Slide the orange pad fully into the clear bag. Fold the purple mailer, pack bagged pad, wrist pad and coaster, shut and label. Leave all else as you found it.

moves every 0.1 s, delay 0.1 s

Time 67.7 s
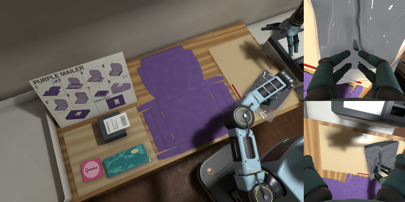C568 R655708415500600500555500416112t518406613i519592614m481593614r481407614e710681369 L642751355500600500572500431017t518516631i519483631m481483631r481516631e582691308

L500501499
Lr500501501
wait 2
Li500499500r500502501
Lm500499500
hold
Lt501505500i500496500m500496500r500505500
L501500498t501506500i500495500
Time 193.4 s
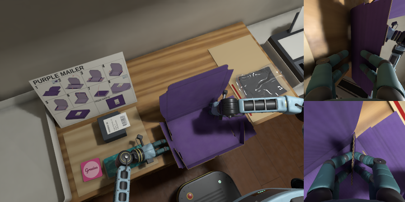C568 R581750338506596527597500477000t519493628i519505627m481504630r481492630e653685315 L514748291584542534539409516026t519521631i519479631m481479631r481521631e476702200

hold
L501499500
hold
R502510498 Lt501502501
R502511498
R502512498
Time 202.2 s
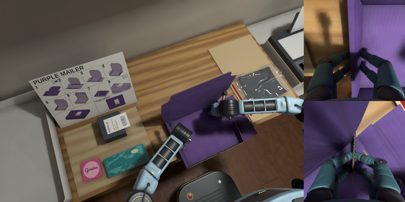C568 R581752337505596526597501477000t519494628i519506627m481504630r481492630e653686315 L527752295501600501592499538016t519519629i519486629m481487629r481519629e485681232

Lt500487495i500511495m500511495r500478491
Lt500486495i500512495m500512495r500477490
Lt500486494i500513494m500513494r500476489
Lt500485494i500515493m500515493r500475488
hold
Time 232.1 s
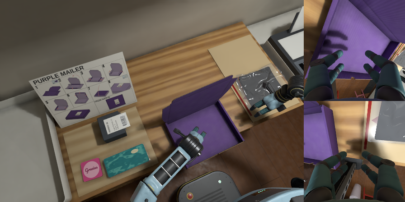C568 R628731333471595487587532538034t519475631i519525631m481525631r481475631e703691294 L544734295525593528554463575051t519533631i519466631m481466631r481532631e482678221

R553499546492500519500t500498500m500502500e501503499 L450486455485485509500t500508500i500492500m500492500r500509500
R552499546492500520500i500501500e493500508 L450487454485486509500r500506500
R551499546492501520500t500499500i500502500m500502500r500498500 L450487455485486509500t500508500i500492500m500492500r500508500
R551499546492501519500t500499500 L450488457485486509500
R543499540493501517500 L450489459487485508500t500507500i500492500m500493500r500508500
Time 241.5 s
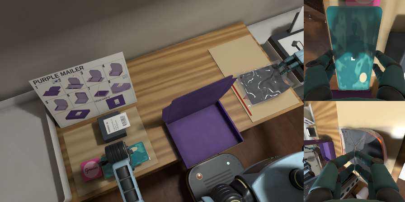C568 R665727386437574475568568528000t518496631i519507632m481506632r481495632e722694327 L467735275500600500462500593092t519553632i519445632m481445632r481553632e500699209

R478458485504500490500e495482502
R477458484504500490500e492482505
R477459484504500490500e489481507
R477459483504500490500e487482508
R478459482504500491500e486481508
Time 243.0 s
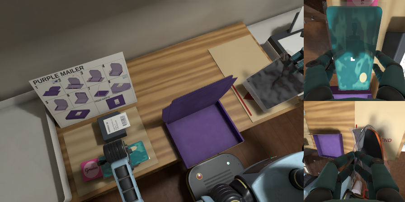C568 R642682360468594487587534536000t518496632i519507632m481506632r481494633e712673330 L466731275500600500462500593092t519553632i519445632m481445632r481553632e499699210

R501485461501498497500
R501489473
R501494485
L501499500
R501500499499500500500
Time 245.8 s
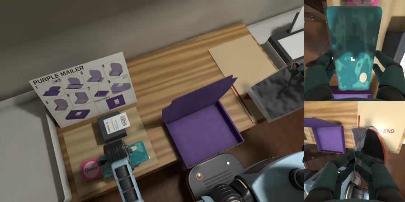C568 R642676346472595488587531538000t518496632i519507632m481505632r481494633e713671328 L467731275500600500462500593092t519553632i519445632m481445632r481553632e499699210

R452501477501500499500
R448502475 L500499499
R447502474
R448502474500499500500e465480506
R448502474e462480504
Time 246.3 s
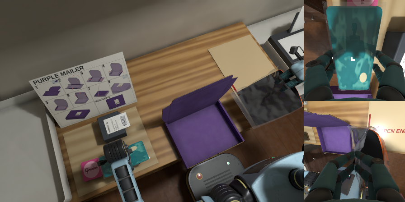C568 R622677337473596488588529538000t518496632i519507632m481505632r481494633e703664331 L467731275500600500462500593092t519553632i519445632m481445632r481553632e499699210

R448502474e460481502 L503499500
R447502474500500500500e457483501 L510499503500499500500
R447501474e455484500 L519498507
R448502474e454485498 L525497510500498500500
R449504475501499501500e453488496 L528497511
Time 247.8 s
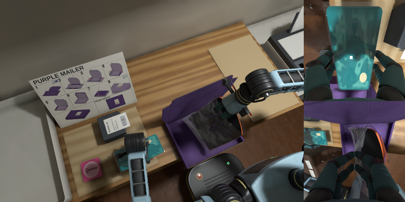C568 R562687311476596489588527540000t518496632i519507632m481506632r481494633e651652326 L483730282500600500459500591092t519553632i519445632m481445632r481553632e499698211

R479519489500501502500
R486520492499500503500
R492522495499500503500
R495524496499500503500
R500524499499500503500
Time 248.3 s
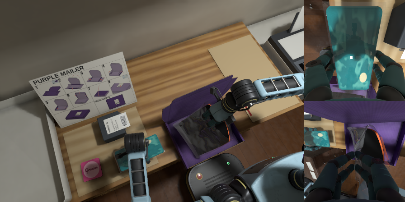C568 R554695307473596488587529539000t518496631i519507632m481506632r481494633e644655324 L483730282500600500459501591092t519553632i519445632m481445632r481553632e499698211

R505522501499500503500
R513520506499500504500e517504513
R519519509498500504500e524504515
R523519511498500504500
R525520511498500504500
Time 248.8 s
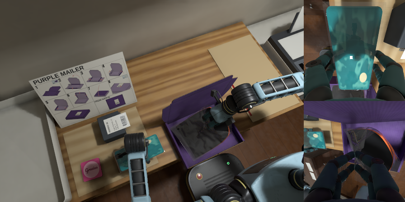C568 R557705309468594486586535539000t518496631i519507632m481506632r481494633e649658329 L483730282501600500459501591092t519553632i519445632m481445632r481553632e499698211

R526522511498500504500
R526524511498500504500
R526525512498500504500 L501499499500500501500
R526526512498500503500
R525527511498500503500
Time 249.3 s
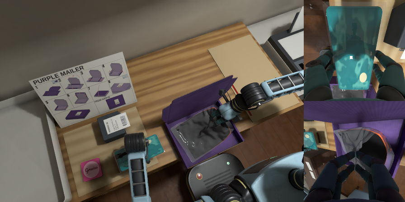C568 R567715314462591484583541537000t518496631i519507632m481506632r481494633e662662336 L483730282500600500459500591092t519553632i519445632m481445632r481553632e499698211

R523530509
R521530509499500502500
R520531508499500502500
R516529507499500502500
R513527505
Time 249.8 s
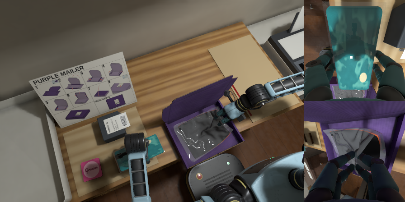C568 R576728318459589482582545536000t519496631i519507632m481506632r481494633e673668341 L483730282500600500459500591092t519553632i519445632m481445632r481553632e499698211

R510526503e506508504
R508524503500500501500e505507503
R509525503e505508503
R509523503500500501500e504509503
R506516503 L502499500
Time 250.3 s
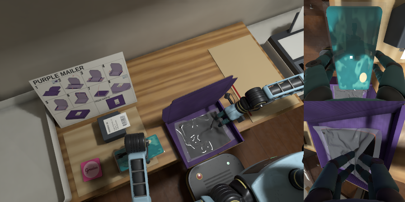C568 R580739320457588481581547536000t519496631i519507632m481506632r481494633e677673343 L483730282500600500459500591092t519553632i519445632m481445632r481553632e499698211

hold
R502503500
hold
hold
Ri500468479
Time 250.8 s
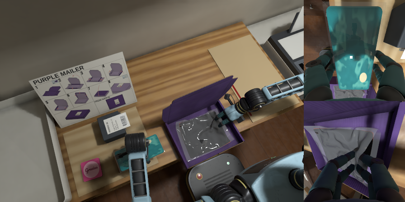C568 R581742320457588481581547536000t519496631i519507633m481506632r481495632e678674344 L483730282500600500459500591092t519553632i519445632m481445632r481553632e499698211

hold
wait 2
Rt500520489i500469480r500530480
Rt500511493i500479487m500480487r500520487 Lt500480501r500469499
Rt500496498i500497495m500499496r500501496
Rt500486500i500510499m500511499r500488499
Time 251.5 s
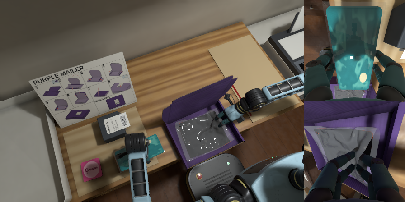C568 R581742320457588481581547536000t519496631i519508632m481507632r481494632e678674343 L483730282500600500459500591092t519553632i519445632m481445632r481553632e499698211

Rt500485501i500512499m500513500r500486499
Rt500487501i500512500m500513500r500486500
Rt500496500i500505500m500506500r500494500
Rm500501500r500499500
hold
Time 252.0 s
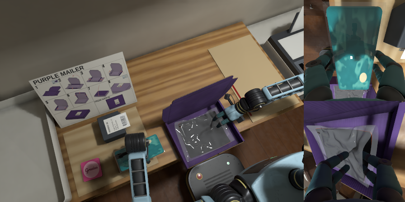C568 R581742320457588481581547536023t519480631i519519631m481520631r481480631e678674343 L483730282500600500459500591092t519553632i519445632m481445632r481553632e499698211

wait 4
Rm500501500
R502498500
R507494501
R512489503499500501500 L502499500
R516485505499500502500 L505499501
R519483506 L513499505
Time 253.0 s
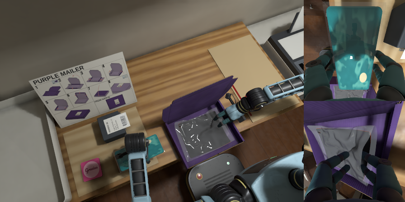C568 R582740321457588481581547536022t519481631i519519631m481519631r481481631e680674343 L483730282500600500459500591092t519553632i519445632m481445632r481553632e499698211

R520482507499500502500 L528499512
R523482507499502500500t500499500i500501500r500499500 L542499519
R533481508499512494500 L552499523
R543480509498524488500t500498500i500502500m500501500r500498500 L556500525
R550479509498532483500t500499500e530477478 L557500525
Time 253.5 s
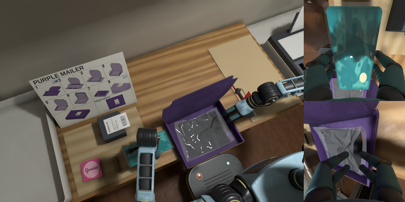C568 R592733324456588482582548532023t519480631i519519631m481519631r481481631e692674341 L495730288499600500459500591092t519553632i519445632m481445632r481553632e498696214

R553479509498536481500t500499500i500502500m500502500r500498500 L557500525e495483529
R554480510498537479500t500499500 L557500525e496479533
R554480510498538479500t500498500i500502500m500502500r500498500 L557499525
R554480510498538479500 L557499525
R553481510498537479500m500502500r500498500 L557499526
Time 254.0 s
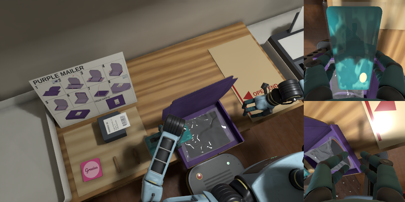C568 R614724328474597497596525485027t519478631i519522631m481521631r481479631e704666331 L519730298499600499459500591092t519553632i519445632m481445632r481553632e496689227

R549482509498533481500i500501500m500501500r500499500 L557500525
R540485507498527483500 L557500526
R526490504499518489500 L557500525e513479549
R513495502 L553500523e516480546
L536500516
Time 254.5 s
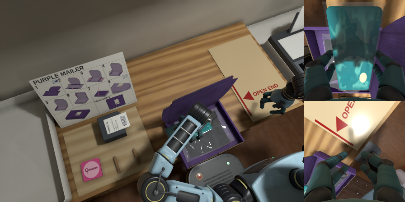C568 R633718332497600500583502444030t519477631i519523631m481523631r481477631e710664326 L543730309499600499459500591092t519553632i519445632m481445632r481553632e499680248

L519500508
R500500499500500499500
L501499499
L500499499501500499500
hold
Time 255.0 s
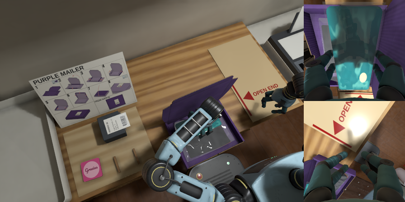C568 R634717332500600500581500441030t519477631i519523631m481523631r481477631e710664325 L552730314499600499459500591092t519553632i519445632m481445632r481553632e502677256

R501499499
L504505501
L509513505
L513520508
L515524509
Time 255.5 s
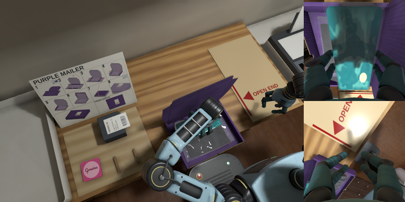C568 R634717332500600500581500442030t519477631i519523631m481523631r481477631e710664325 L553732314500600500459500591092t519553632i519445632m481445632r481553632e502677257

L513525507
L510525504
L506523502
L504523500
L502520500
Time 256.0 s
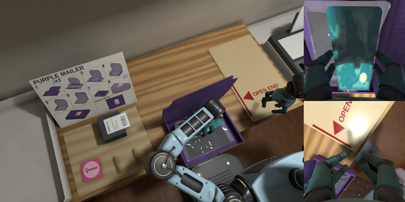C568 R634717332500600500581500442030t519477631i519523631m481523631r481477631e710664325 L558742317500600500459500591092t519553632i519445632m481445632r481553632e504680264

R500500499 L501518499
L501515500
L500514499t500478500i500534499m500534499r500466498
L500510499t500481501i500530500m500530500r500470500
L500506499t500491501i500516501m500517501r500485501
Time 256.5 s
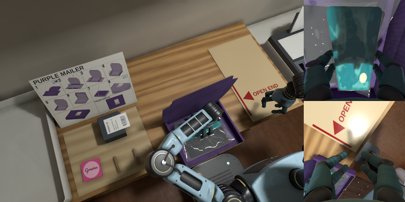C568 R634717332500600500581500442030t519477631i519523631m481523631r481477631e710664325 L558750317500600500459500591091t519553632i519445632m481445632r481553632e504683265

Lt500506500i500499500m500499500r500504500
Lt500509499i500494499m500494499r500509499
Lt500509499i500493499m500493499r500509499
Li500494499m500494499r500507499
Lt500502500i500498500m500498500r500503500
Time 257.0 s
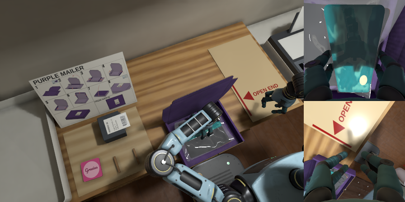C568 R634717332500600500581500442030t519477631i519523631m481523631r481477631e710664325 L558752317500600500459500591104t519560631i519440631m481440631r481559631e504684265

hold
Lt500499500r500499500
Lr500499500
Lt500499500
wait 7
L499486499
L499473499e502487496
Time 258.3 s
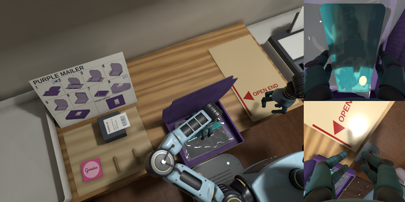C568 R634717332500600500581500442030t519477631i519523631m481523631r481477631e710664325 L558752317500600500459500591107t519562631i519438631m481438631r481562631e504683265

L500462500
L500460499
L498461497
L492464494499502500500
L478473484499505500500
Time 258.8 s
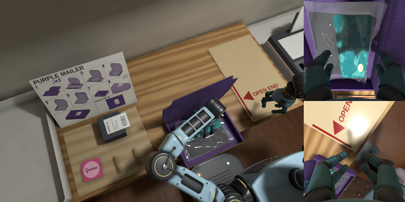C568 R634717332500600500581500442030t519477631i519523631m481523631r481477631e710664325 L558738317500600501459500591107t519561631i519438631m481438631r481562631e504678263

L463482474500507500500
L451489467500509500500
L446492463500510500500
L445493463499510501500
L446493463499510501500
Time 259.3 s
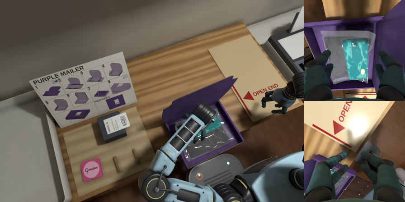C568 R634717332500600500581500442030t519477631i519523631m481523631r481477631e710664325 L543730308501600501468500595107t519561631i519438631m481438631r481562631e498681245

L447493463499511501500
L446493463499511501500
L445493463499511501500
L445494464499511501500
L445495471499515501500
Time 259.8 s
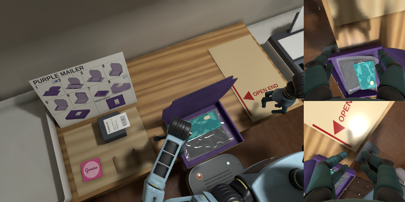C568 R634717332500600500581500442030t519477631i519523631m481523631r481477631e710664325 L520726293501600501484499599107t519561631i519438631m481438631r481562631e496692222

L444497479499520502500t500501500r500501500
L442500490499528502500
L440502498500535502500i500499500m500499500
L439503504500539501500
L439504507500541502500t500501500m500499500r500501500
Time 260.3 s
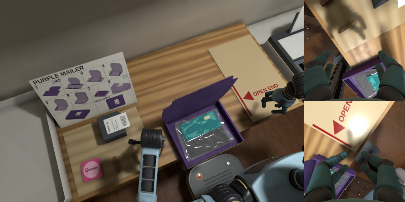C568 R634717332500600500581500442030t519477631i519523631m481523631r481477631e710664325 L495725285501600500516500599108t519562631i519438631m481438631r481562631e498697213

L439504509500541502500
L439504510500542502500i500499500m500499500e496489521
L439504510500542502500e496486526
L439504509501542502500t500501500r500501500
L439504509501541502500
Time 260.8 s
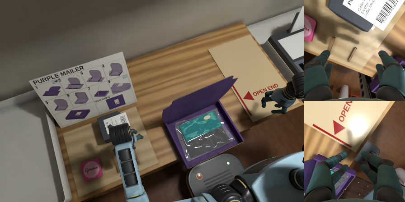C568 R634717332500600500581500442030t519477631i519523631m481523631r481477631e710663326 L469727289502600499570499572111t519564631i519436631m481436631r481564631e496693221

L442503508501539503500
L459502506501528503500
hold
hold
hold
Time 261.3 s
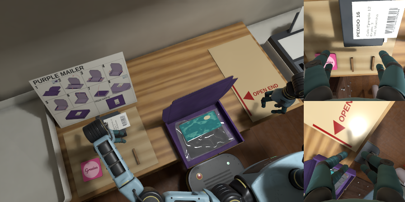C568 R634717332500600500581500442030t519477631i519523631m481523631r481477631e710664325 L449729293502600500595498531112t519565631i519436631m481436631r481564631e496688234

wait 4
L501499500
hold
hold
hold
B498504500
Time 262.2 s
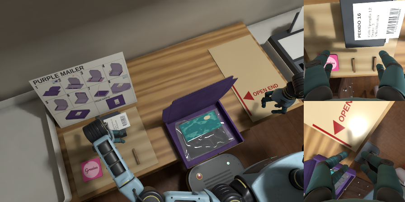C568 R634717332500600500581500442030t519477631i519523631m481523631r481477631e710664326 L448729293500600500595500531112t519565631i519436631m481436631r481565631e496688234

B493514500
B486527500
B480539500
B477547500
B476549500
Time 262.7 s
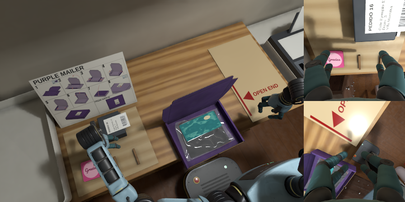C568 R627718324499600500581500441030t519477631i519523631m481523631r481477631e703664316 L441728284500600500595500530112t519565631i519436631m481436631r481565631e488688225

B477546500
B481537500
B487525500
hold
hold
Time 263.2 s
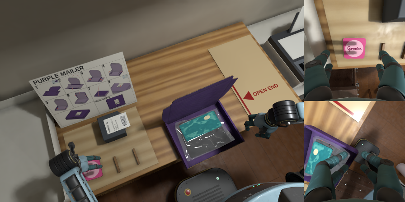C568 R610717304500600500581500442030t519477631i519523631m481523631r481477631e687664298 L424729265500600501595499531112t519565631i519436631m481436631r481565631e472688207

hold
hold
hold
hold
hold
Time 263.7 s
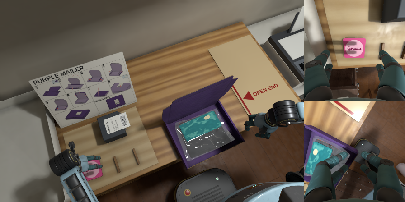C568 R610717305500600500581500442030t519477631i519523631m481523631r481477631e686664298 L425729265500600500595500531112t519565631i519436631m481436631r481565631e472688207

hold
L502517499t500499500r500499500
L501535497i500501500m500501500
L501547495r500499500
L501547496500500500500
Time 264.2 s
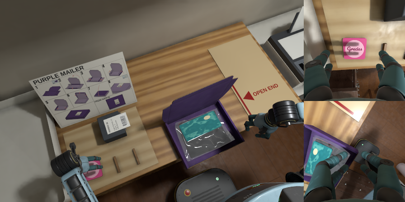C568 R610717305500600500581500441030t519477631i519523631m481523631r481477631e686664298 L425734265500600500595500530111t519564631i519436631m481436631r481564631e472690206

L502538497
L502528498
L502520499
L501517499
L501511499
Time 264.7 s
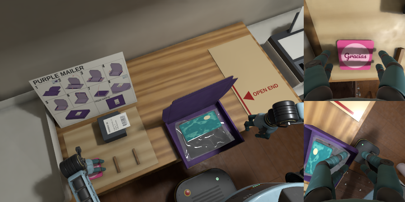C568 R610717305500600500581500441030t519477631i519523631m481523631r481477631e686664298 L425750264500600500595500530110t519563631i519437631m481437631r481563631e471694203

hold
hold
hold
hold
L501500500
hold
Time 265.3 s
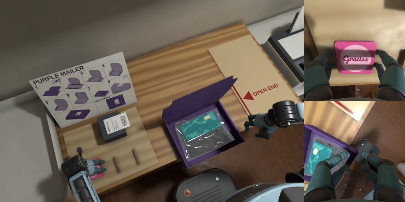C568 R610717305500600500581500441030t519477631i519523631m481523631r481477631e686664298 L425753264500600500595500530110t519563631i519437631m481437631r481563631e471695203

L501501500
L501501499t500494500i500505500m500505500r500495500
hold
Lt500494500i500506500m500506500r500494500
Lt500496501i500506501m500506501r500494501
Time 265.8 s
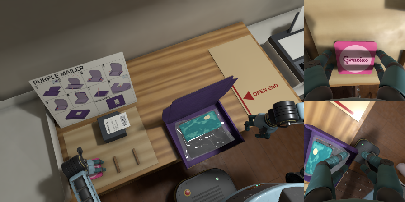C568 R610717305500600500581500442030t519477631i519523631m481523631r481477631e686664298 L425753264500600500595500530102t519559631i519440631m481440631r481560631e471695203

Lt500489502i500517503m500517503r500483503
L501501500t500485502i500523503m500523503r500477503
Lt500485501i500522502m500522502r500478502
Lt500486500i500522500m500522500r500477500
L500502499i500523500m500523500r500477500
hold
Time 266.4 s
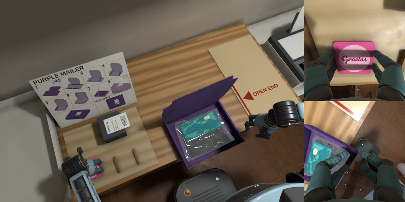C568 R610717305500600500581500442030t519477631i519523631m481523631r481477631e686664298 L425752264500600500595500531084t519550632i519449633m481450632r481550632e471695204

Li500524500
hold
L500501499500500500500
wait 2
L501490499
L501478499
L501468500
L502464499
L502463500
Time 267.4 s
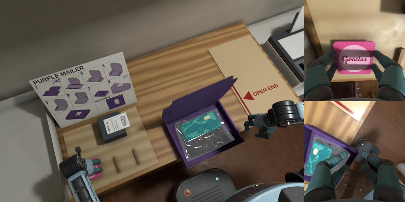C568 R610717305500600500581500441030t519477631i519523631m481523631r481477631e686664298 L424747264500600500595500531084t519550632i519450633m481450632r481550632e471694203

L501464500
L501464500
L501467500
L501476499
L501487499
